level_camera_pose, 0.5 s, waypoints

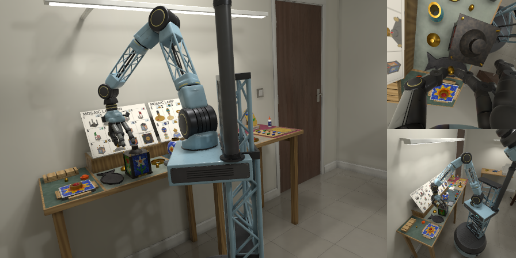R -443 309 1357, 5 100 -5, 73 -7 -68, 13, tips 0 -20 176, 30 104 172, 0 16 178, -30 104 172. Base. Camera 502, -2 20 98, 100 9 0
R389577589505600495573493432013t500500500i500500500m500500500r500500500 B500500500

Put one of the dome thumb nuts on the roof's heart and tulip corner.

R394583593507600495580491441000t500505498m500492497
